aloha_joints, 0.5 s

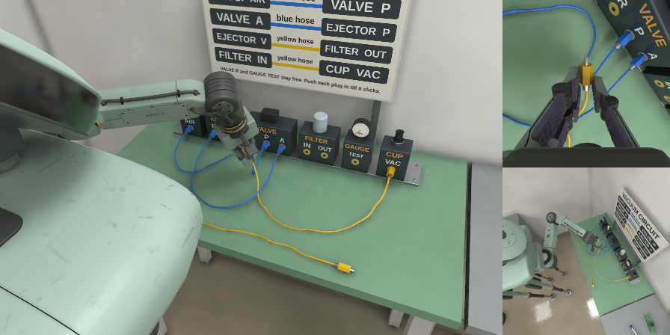R joints -71 107 75 127 -91 -80 -112, 685 31 86, 40 3 -92, 73 -62 30, 14. Torso joints 557. Base. Camera 5 -347 699, 67 37 -65, 43 -90 -6
[-1.241, 1.869, 1.311, 2.211, -1.595, -1.402, -1.954, 0.12, 0.557, 0.000, 0.000, 0.000]

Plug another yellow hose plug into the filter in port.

[-1.050, 1.887, 1.344, 2.110, -1.647, -1.414, -1.679, 0.00, 0.557, 0.000, 0.000, 0.000]
